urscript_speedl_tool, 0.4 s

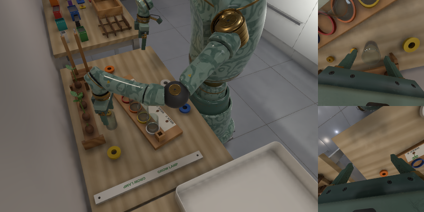R -102 681 1057, -13 99 -3, 20 -1 -98, 110. L -227 736 584, 1 100 0, -10 0 -100, 78. Base. Camera 821, -1 76 65, 100 1 0

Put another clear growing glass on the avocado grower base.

speedl(in_tool([0.000, 0.000, 0.000, 0.00, 0.00, 0.00]), a=5) # right
rq_move(0) # right
speedl(in_tool([-0.001, 0.003, 0.063, 0.00, 0.00, 0.00]), a=5) # left
rq_move(73) # left
set_base([0.000, 0.000, 0.000])
